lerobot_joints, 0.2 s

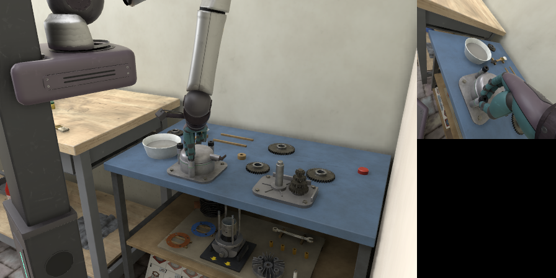R joints 16 78 0 113 -60 -42 -16, 376 31 91, 0 2 -100, 55 83 2, 13, tips 16 32 124, 24 59 125, 6 61 124, -10 41 57, -22 40 52. Torso joints 951. Base. Camera -254 -799 572, 60 70 -38, 76 -65 -1
{"j1.pos": 16.2, "j2.pos": 77.9, "j3.pos": 0.2, "j4.pos": 113.3, "j5.pos": -60.4, "j6.pos": -42.2, "j7.pos": -15.7, "grip.pos": 13, "thumb_x.pos": 16.2, "thumb_y.pos": 32.3, "thumb_z.pos": 123.7, "index_x.pos": 24.3, "index_y.pos": 59.3, "index_z.pos": 124.8, "middle_x.pos": 5.8, "middle_y.pos": 60.7, "middle_z.pos": 124.3, "ring_x.pos": -9.7, "ring_y.pos": 40.6, "ring_z.pos": 57.5, "little_x.pos": -21.5, "little_y.pos": 40.3, "little_z.pos": 52.3, "t1.pos": 951.1, "forward.pos": 0.0, "left.pos": 0.0, "turn_left.pos": 0.0}

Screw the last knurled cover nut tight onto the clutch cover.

{"j1.pos": 15.8, "j2.pos": 80.9, "j3.pos": 5.2, "j4.pos": 120.4, "j5.pos": -23.7, "j6.pos": -53.4, "j7.pos": -21.2, "grip.pos": 0, "thumb_x.pos": 18.1, "thumb_y.pos": 59.8, "thumb_z.pos": 112.1, "index_x.pos": 21.2, "index_y.pos": 45.1, "index_z.pos": 118.9, "middle_x.pos": 5.4, "middle_y.pos": 48.0, "middle_z.pos": 118.2, "ring_x.pos": -9.7, "ring_y.pos": 41.2, "ring_z.pos": 56.9, "little_x.pos": -21.2, "little_y.pos": 40.4, "little_z.pos": 52.2, "t1.pos": 951.2, "forward.pos": 0.1, "left.pos": 0.0, "turn_left.pos": 0.0}
